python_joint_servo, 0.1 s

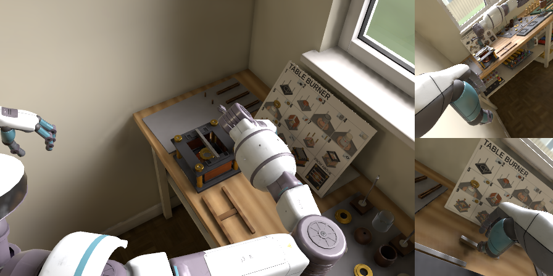R joints 88 64 -67 101 39 -89 89, 762 -498 75, 3 -3 -100, 58 -82 5, 22, tips 21 37 154, 33 79 155, 9 79 155. L joints 121 75 -83 137 97 -60 4, 501 177 255, 1 0 -100, -50 86 -1, 58, tips 21 -19 153, 30 -97 154, 6 -97 155. Torso joints 452. Base. Camera -123 -447 1100, 66 10 -75, 15 -99 0
right.servo_j([1.542, 1.120, -1.166, 1.761, 0.674, -1.558, 1.559])
right.gripper.move(0.022)
right.move_thumb(0.021, 0.037, 0.154)
right.move_index(0.033, 0.079, 0.155)
right.move_middle(0.009, 0.079, 0.155)
left.servo_j([2.117, 1.301, -1.446, 2.390, 1.699, -1.046, 0.066])
left.gripper.move(0.058)
left.move_thumb(0.021, -0.019, 0.153)
left.move_index(0.030, -0.097, 0.154)
left.move_middle(0.006, -0.097, 0.155)
torso.move(0.452)
base.move(0.000, 0.000, 0.000)

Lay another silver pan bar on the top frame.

right.servo_j([1.521, 1.116, -1.170, 1.758, 0.653, -1.540, 1.576])
right.move_thumb(0.021, 0.036, 0.154)
left.move_thumb(0.022, -0.019, 0.153)
left.move_index(0.030, -0.098, 0.155)
left.move_middle(0.006, -0.097, 0.154)
